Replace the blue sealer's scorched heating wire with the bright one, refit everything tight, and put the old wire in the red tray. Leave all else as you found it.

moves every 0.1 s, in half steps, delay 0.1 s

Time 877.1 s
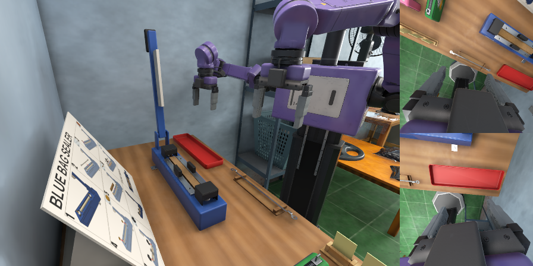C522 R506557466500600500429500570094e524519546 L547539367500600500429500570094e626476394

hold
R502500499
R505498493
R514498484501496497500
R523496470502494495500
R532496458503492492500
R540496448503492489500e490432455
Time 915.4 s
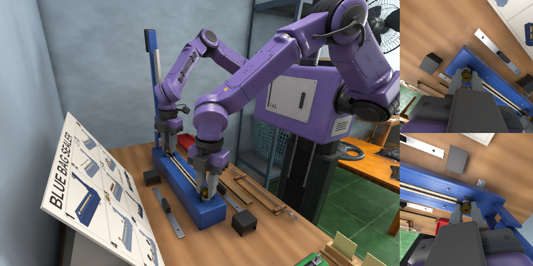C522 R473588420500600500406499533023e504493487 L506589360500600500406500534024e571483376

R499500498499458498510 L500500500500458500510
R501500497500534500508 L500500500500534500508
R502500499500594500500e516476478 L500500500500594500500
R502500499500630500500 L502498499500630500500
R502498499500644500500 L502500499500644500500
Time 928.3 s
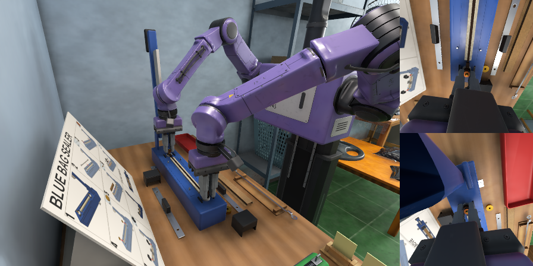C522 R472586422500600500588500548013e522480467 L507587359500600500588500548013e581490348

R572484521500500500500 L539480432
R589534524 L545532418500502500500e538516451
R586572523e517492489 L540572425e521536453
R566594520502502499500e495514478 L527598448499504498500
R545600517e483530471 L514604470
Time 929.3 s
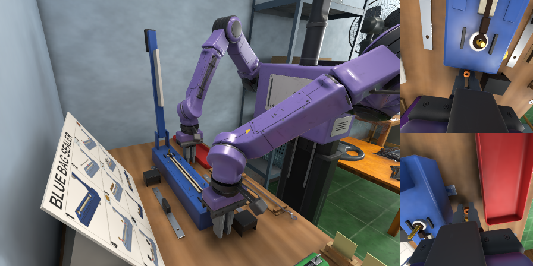C522 R492606428500600500587500549013e524482461 L516607343500600500587500549013e583502338

R500508500500500500514e496504497 L501506502500500500514
L500500500
hold
hold
hold
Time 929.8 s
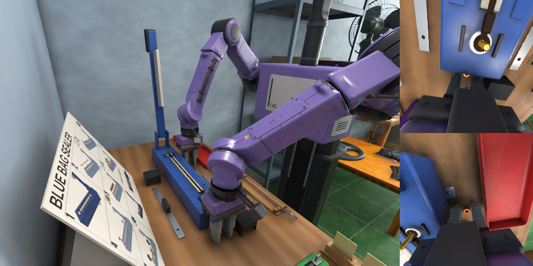C522 R492608428500600500587500549027e523483461 L516608343500600500587500549027e582502338

hold
R500478500 L504466503
R500456500 L513436504
R496430497 L543416514
R493418495500500500493 L578422525
R479414486 L606444535
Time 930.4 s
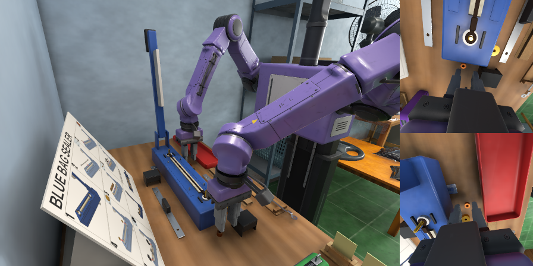C522 R491598427500600500587500549019e527477465 L522596345500600500587500549027e590493338

R466418477 L622466540e594442490
R451430467 L630484543
R444442461 L631492545
R444458461 L629494544
R449470466e479520495 L623496542e586470505
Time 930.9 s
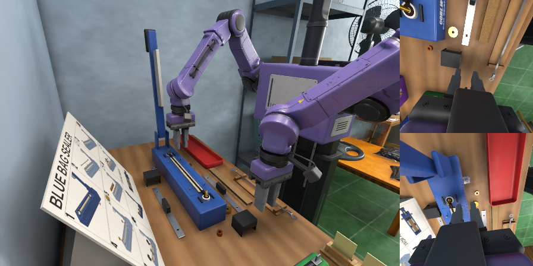C522 R482583420501600500587499549020e527476467 L549591354499600500587501549027e610481337

R459488474e478522493 L603508534
R469504480e481522490 L582522527
R480516488e487518489 L549530517
R490518494e492512493 L524530508
Re496506497 L508520503
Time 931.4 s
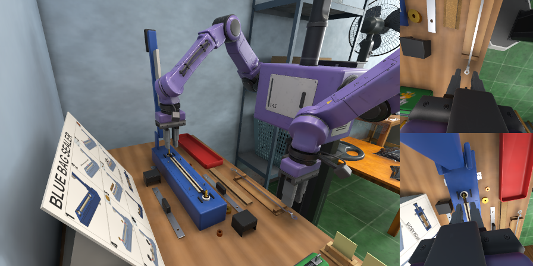C522 R475583416501600500587499549020e524480465 L565595359500600500587500549027e618479338

hold
R500500500
hold
hold
R500520500 L499522503500500500493
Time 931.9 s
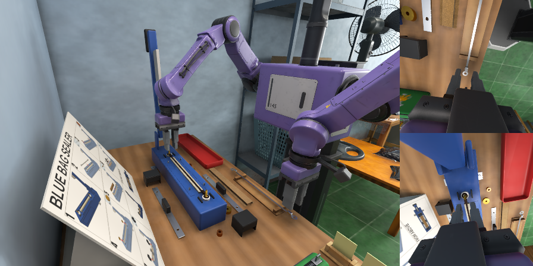C522 R475584416500600500587500549020e523480464 L565596359500600500587500549027e617479338

R500538500 L499540507
R500544500 L499546507
R498536501 L499538503
R500522500 L500522500
L502510499501502502500
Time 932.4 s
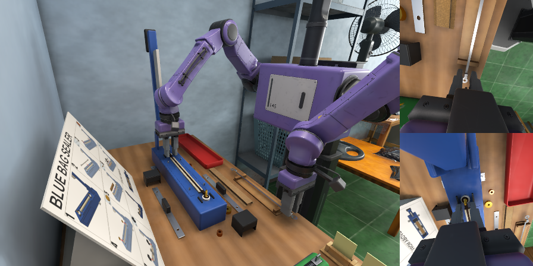C522 R475591416501600500587499549020e522483463 L565604360500600500587500549020e610481338

R502500499499502503500
hold
hold
R498500501500500500480 L498500501500500500480
hold
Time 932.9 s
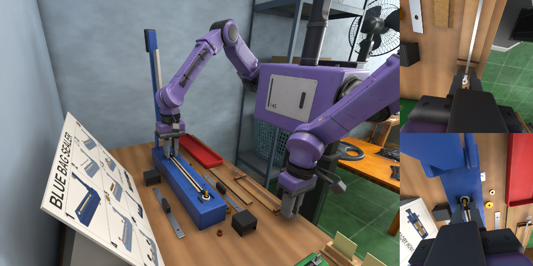C522 R475591416499600500588501548020e522484462 L565605360500600500588500548015e609481337

R501500502
hold
hold
R500500500
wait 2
Re489502513
Re473506530
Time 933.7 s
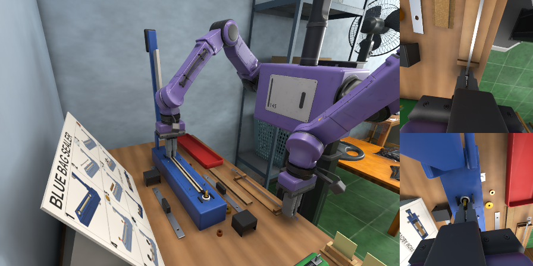C522 R475591416500600500588500548006e522484462 L565605360500600500588500548007e609482337

Re460510545
Re453516553
Re452520554
Re453526553 L500498500
R500472500e471508549 L493480495
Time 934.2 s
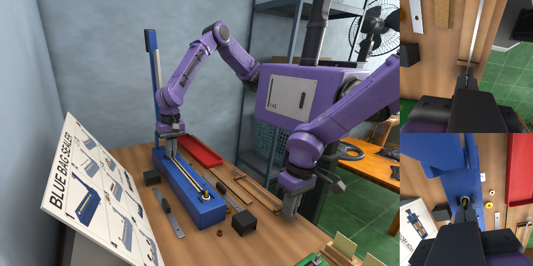C522 R475591416500600500587500548006e512487473 L565605360500600500588500548007e609481337

R503434501e495484543 L478454489
R531412513 L448440478
R570416531 L418442468
R608454539 L391450464e467516497
R630496538e552442531 L376456470500498500500e446520501
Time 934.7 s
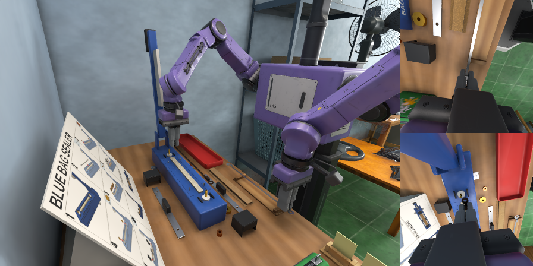C522 R482578419499600499587501548006e517477483 L555595356500600500588500548007e611481337

R642530526 L371460481e430518509
R646546512 L369460496e422516520
R647552492 L371460513e418516529
R645554475e556486426 L374460527e416518537
R636558459e558498407 L379462540e417518543
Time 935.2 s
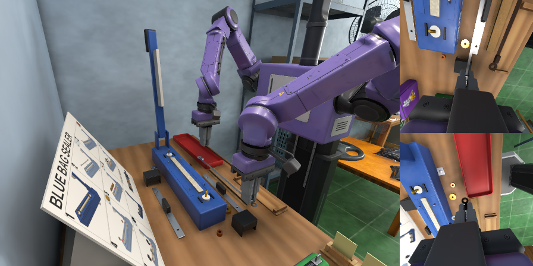C522 R513584422499600500587501548006e528470478 L527586354501600500587499549007e594485341

R624562447 L386466550
R599568448 L403482552
R571572459 L423502547
R541566474 L451518532
R520552487e495532460 L475526517
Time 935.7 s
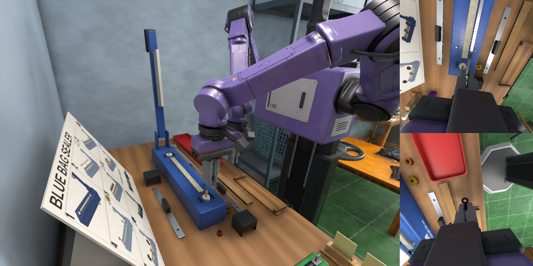C522 R535598412499600501588500548006e538475458 L506582364500600500587499549007e579490351

R506532495e488522481 L492522506
R504516498499500498513e490512494
Re498504496
hold
hold
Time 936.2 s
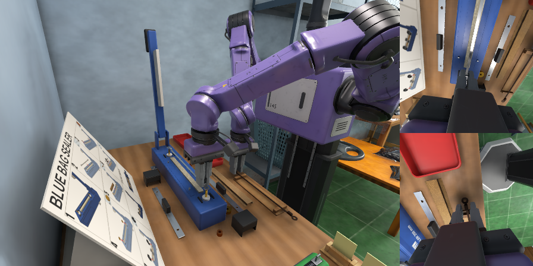C522 R536604411500600500588500548019e536478455 L504585365500600500587500549007e577491351

hold
hold
L500502500
L499502498
L499506498
L499510498
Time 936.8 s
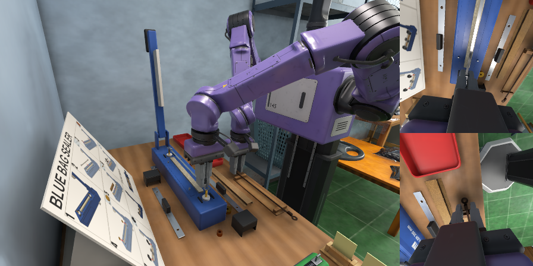C522 R536604411500600500588500548019e536478455 L504585365500600500587500549007e577492351

L500514500
L500514500
L501514502
L502514499
L502514499
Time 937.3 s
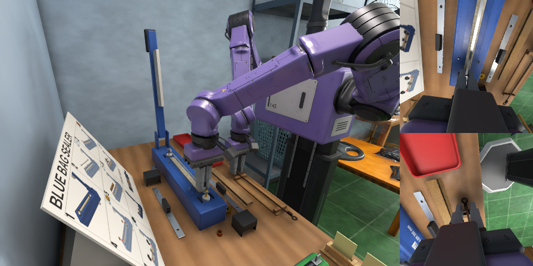C522 R536604411500600500588500548019e536478455 L504588365500600501587500549007e576493351

L500514500
L500514500
L500514500
L500512500500500500513
hold
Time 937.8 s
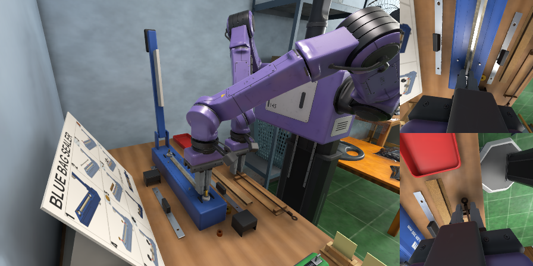C522 R536604411500600500588500548019e536478455 L504591365500600500587500549007e575494351

L500504500
hold
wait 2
R488472504 L501470502
R473450509500500500507 L503442496500500500507
R440454522 L513428477e536470483
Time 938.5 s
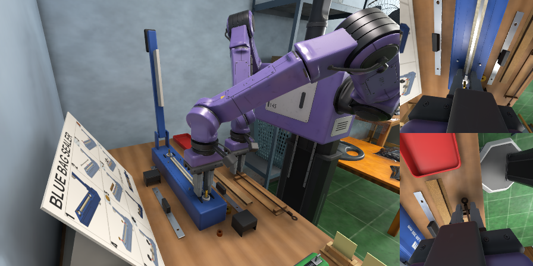C522 R536603411500600500587500548019e536477456 L504591365500600500587500549020e575494351

R407478534e469490541 L527442452
R382502541e457506534 L538488431
R373512541e448516534 L544536419
R375516542e439524538 L541570422
R382516541501500502500e440528540 L535580437
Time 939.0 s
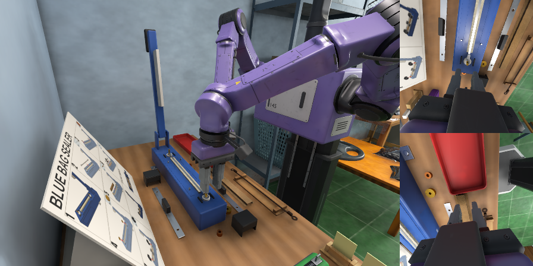C522 R517598418501600500587500548026e528475466 L510583354499600500587500549027e584490345

R398514537 L524576456
R417512532 L518568470
R440508522 L510552484
R460506514 L505536493
R480502508 L502520499
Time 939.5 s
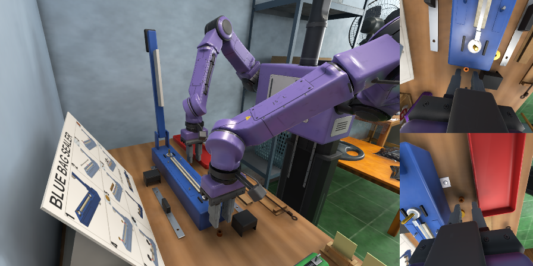C522 R494601426500600500587500548026e517481474 L515600344500600501587500549027e584498339

hold
hold
hold
hold
hold
R499516498 L500516500
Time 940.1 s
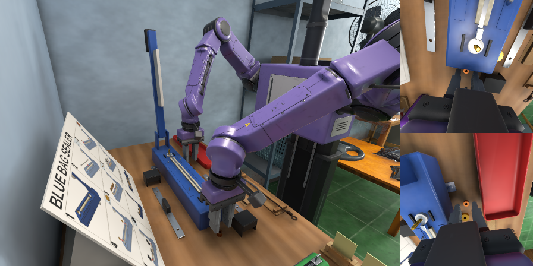C522 R493602426500600500587500548026e516482474 L515602344500600500587500549027e584499339

R499532498 L500532500
R499538498 L500538500
R499532498 L499532498
hold
R501508502
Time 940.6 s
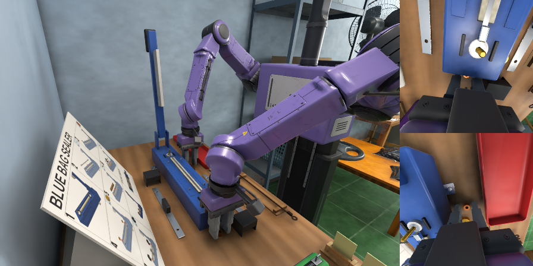C522 R493608426500600500588500548026e515485471 L515608344500600500587500549027e581502339

L501500502
hold
R500500500
R500500500500500500483 L500500500500500500483
hold
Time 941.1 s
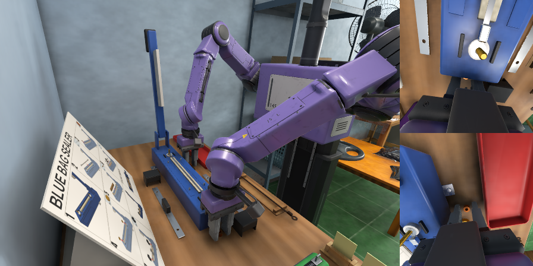C522 R493608426500600500587500548026e515485471 L515608344500600500587500549027e581502339

hold
hold
hold
L500500500500500500496
L500500500500500500504
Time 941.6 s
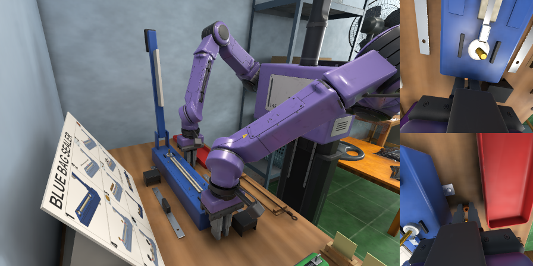C522 R493608426500600500587500548013e515485471 L515608344500600500587500549013e581502339

hold
R500500500500500500496
R500500500500500500504
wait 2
R497468499 L500468500
R489434497e509468536 L499434503
R470402491e510464549 L492400515
R454392485e505472549 L485390532
R434398480 L471398553
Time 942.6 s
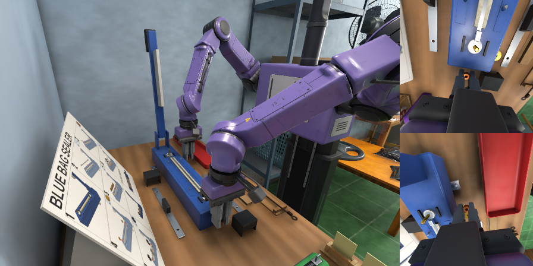C522 R490597425500600500587500548013e516481475 L514597345499600500587500549013e584497340

R420416476 L463418567
R422448475 L462450569
R434478480 L466478560e473496530
R460504487 L478504541
R480518492 L490516521
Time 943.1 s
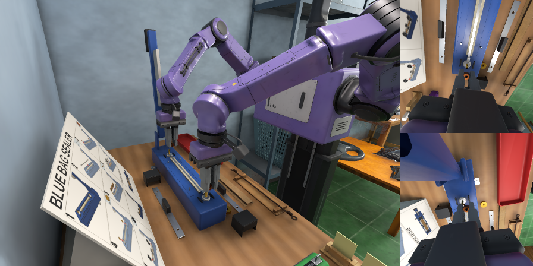C522 R474583420500600500587500548013e513483478 L507584360500600500587500549013e581490348

L498514505
R499508498
hold
hold
hold
hold
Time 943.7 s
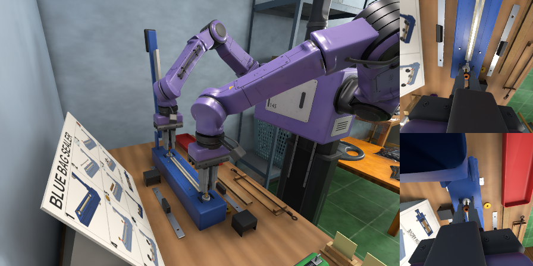C522 R473585420500600500587500548013e513484477 L506585360500600500587500549013e580491348

R501502502 L499502498
R501504502 L499504498
R501506502 L500508500
R501510502 L498510501
R500512500 L500512500
R500514500 L500514500
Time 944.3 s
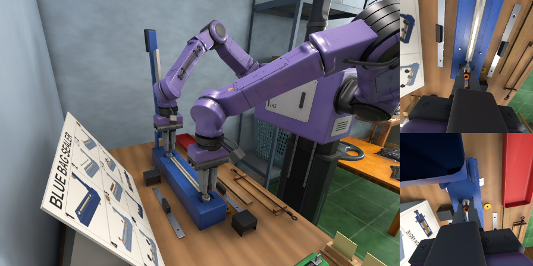C522 R473587420500600500588500548013e512485477 L506587360500600500587500549013e579492348

R500514500 L500514500
R500512500 L501514502
R500512500 L500514500
R500512500 L500514500
R500514500500500500514 L500514500500500500514
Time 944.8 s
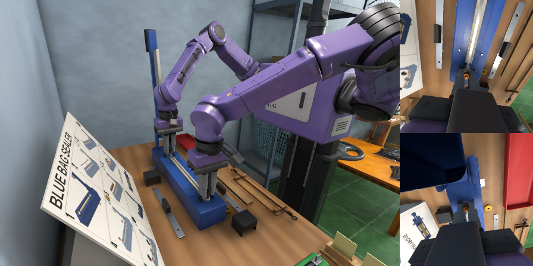C522 R473590420500600500587500548013e512486476 L506590360500600500587500549013e578493348

hold
hold
hold
hold
hold
R503464501500492500500e504486521 L503466501500490500500
